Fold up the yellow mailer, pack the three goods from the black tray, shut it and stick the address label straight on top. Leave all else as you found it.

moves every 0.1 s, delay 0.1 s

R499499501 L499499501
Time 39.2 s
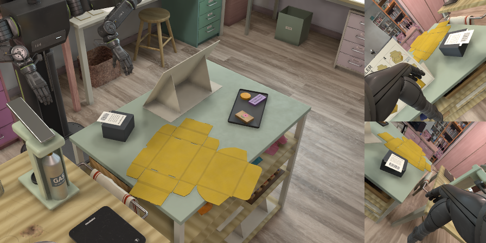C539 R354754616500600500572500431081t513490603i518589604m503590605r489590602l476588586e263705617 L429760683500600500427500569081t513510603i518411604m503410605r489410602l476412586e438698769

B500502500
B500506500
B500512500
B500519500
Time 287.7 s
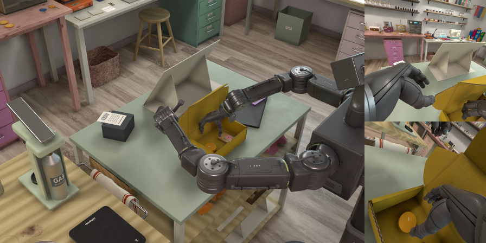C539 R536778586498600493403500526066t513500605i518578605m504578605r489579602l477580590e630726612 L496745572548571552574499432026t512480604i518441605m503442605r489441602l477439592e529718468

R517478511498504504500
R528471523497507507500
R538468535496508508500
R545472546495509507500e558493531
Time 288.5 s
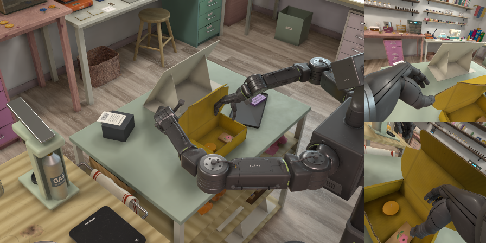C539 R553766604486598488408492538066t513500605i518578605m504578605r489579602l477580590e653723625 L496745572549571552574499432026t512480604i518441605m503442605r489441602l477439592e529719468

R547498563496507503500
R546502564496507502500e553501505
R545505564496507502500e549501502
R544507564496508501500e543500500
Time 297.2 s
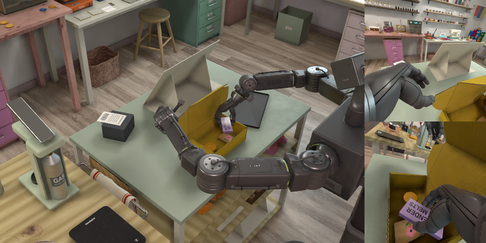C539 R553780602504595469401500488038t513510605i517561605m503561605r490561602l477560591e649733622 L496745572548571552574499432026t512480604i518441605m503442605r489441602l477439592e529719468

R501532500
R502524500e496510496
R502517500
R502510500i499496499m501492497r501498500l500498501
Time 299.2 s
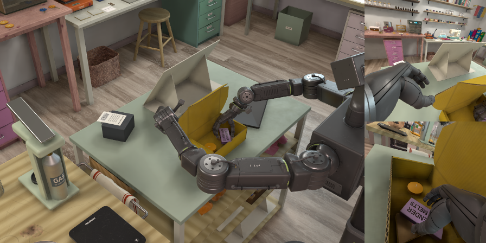C539 R553794602504595469401500486056t513505605i518575605m503572606r489572602l477573592e648740620 L496745572548571552574499432026t512480604i518441605m503442605r489441602l477439592e529719468

Ri500497500r501500500
hold
Rt500501500
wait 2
R501497500
R501489500
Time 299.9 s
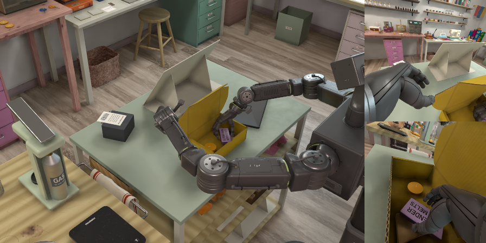C539 R553794602504595469401500486054t513506605i518572605m503572605r490573602l477575591e648740620 L496745572548571552574499432026t512480604i518441605m503442605r489441602l477439592e529719468

R501478500
R501460499
R501447499
R501448499
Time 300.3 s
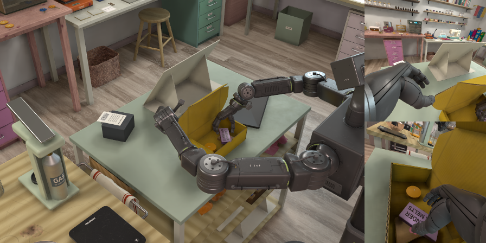C539 R553786602504595469401500486054t513506605i518572605m503572605r490573602l477575591e648737621 L496745572548571552574499432026t512480604i518441605m503442605r489441602l477439592e529719468

R502459499
R502476500
hold
hold
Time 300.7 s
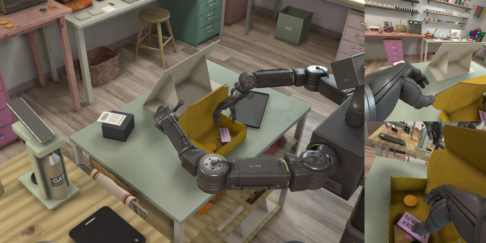C539 R553774602504595469401500486054t513506605i518572605m503572605r490573602l477575591e649731622 L496745572548571552574499432026t512480604i518441605m503442605r489441602l477439592e529719468

hold
hold
R509489507497506502500i500497500m500497500r500498500l500496500e512495505 L503500501t500502500i500498500m500498500r500498500l500498500
R518479516494512504500t500507499i500491500m500492500r500492500l500491500e528491511 L504501502501500501500
R528467528490520506500t500510499i500489500m500489500r500489500l500489500
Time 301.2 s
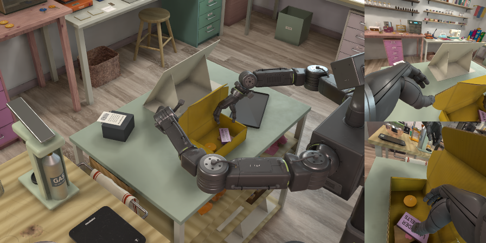C539 R553773602503595469401499487053t513506605i518572605m503572605r490573602l477574592e650730623 L496745572548571552574499432026t512480604i518441605m503441605r489440602l477439592e529719468

R535461537487524507500t500511500i500495500m500495500r500495500l500495500
R537458544484527507500t499504500i500495500m500495500r500495500l500496500 L503500500500500500500
R535458549483529506500t499503500
R528461553482530506500t500502500m500499500
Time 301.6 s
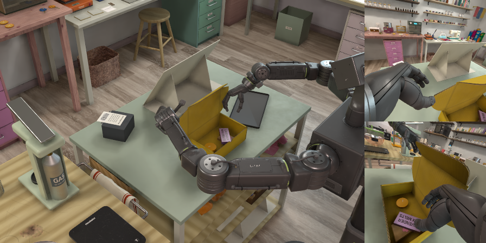C539 R562762612488590458401492511034t513516604i518563605m503563605r490564602l477565592e665727627 L497746573548571552574500432029t512481604i518440605m503440605r489439602l477437592e529719468

R520465556482530505500t501511498i499494499m500497499
R507470558482530504500t500501500i500499500m501500500e516492501
R495475558482529502500i500501500m500499500e500491500 L501499500
R484482552485525501500e483492500
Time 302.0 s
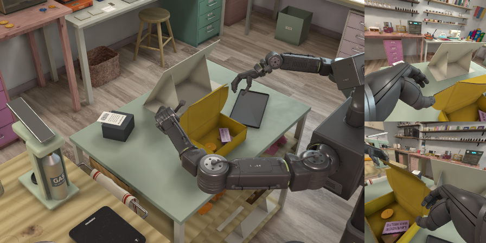C539 R569751628468580449410492543024t513522604i517558605m503560604r490561602l477563592e678725628 L497746573548571552574500432029t512482604i518440605m503440605r489439602l477437592e529719468

R479488542488521500500
R482493527492514500500
hold
hold
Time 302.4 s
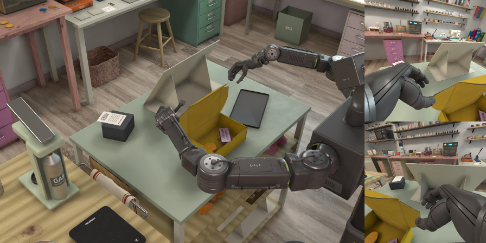C539 R563746643455572447423500564030t512518604i518560605m503560605r490561602l477563592e673723628 L497746573548571552574500432029t512482604i518440605m503440605r489439602l477437592e529719468

hold
hold
hold
R496507494 L505506504
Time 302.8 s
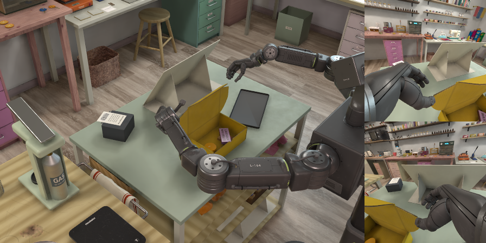C539 R562746644453571447425500567030t512518604i518560605m503560605r490561602l477563592e671723628 L497746573548571552574500432029t512482604i518440605m503440605r489439602l477437592e529719468

R492514489 L510513509500501500500
R488520485 L514519514
R487522484 L515521516
R487522484500499500500 L514521515500501500500
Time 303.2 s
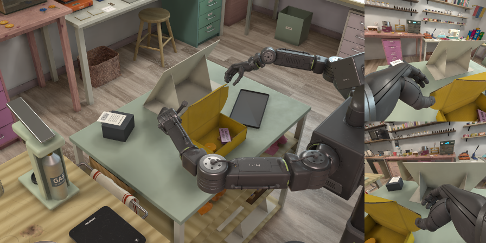C539 R559750641453571447425501566030t512518604i518560605m503560605r490561602l477563592e670724628 L499750576549571551573499432029t512482604i518440605m503440605r489439602l477437592e529720469

R488519485 L513518513
R492514488 L510512508
L506506504
hold
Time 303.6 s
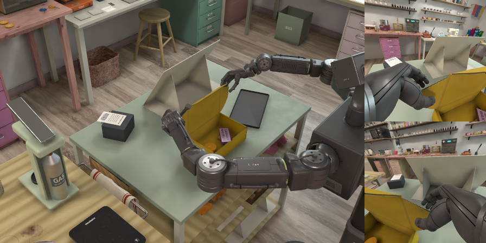C539 R555756637454571447425501566030t512518604i518560605m503560605r490561602l477563592e667726628 L503755580549571551573499431029t512482604i518440605m503440605r489439602l477437592e529722472

hold
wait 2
Rt500505500i500495500m500496500r500495500l500495500 Lt500495500i500505500m500504500r500506500l500504500
hold
Rm500496500r500494500l500495500 Lt500495500i500505500m500504500r500506500l500504500
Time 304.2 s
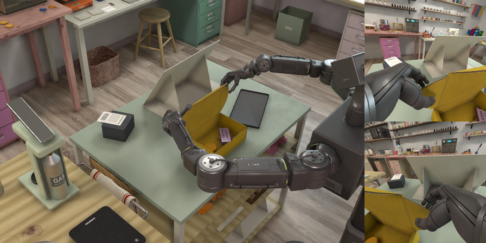C539 R555756637454571447425501566028t513519604i518560605m503560605r490561602l477562592e667727628 L503756580549571551572499431028t512481604i518440605m503440605r489440602l477438592e529722472

Rt500504500i500495500m500496500r500494500l500495500 Lt500496500i500505500m500505500r500506500l500505500
Rt500504500i500495500m500496500r500494500l500495500 Lt500496500i500505500r500506500l500505500
Ri500495500m500496500r500494500l500495500 Li500505500m500505500r500506500l500506500
Rt500504500i500495500m500496500r500494500l500495500 Lt500496500i500505500m500505500r500506500l500506500
